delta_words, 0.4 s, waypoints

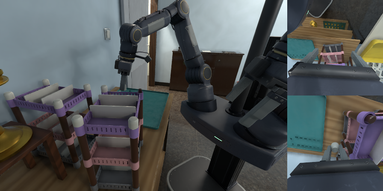R -94 230 573, -20 98 0, 0 0 -100, 25. L 236 170 290, -39 91 12, -29 0 -96, 110. Base. Camera 1273, 0 43 90, 100 0 0

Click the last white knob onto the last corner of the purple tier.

R right 65 up 49 near 66 ccw 3 close 25 L right 0 tipaway 0 B500500500
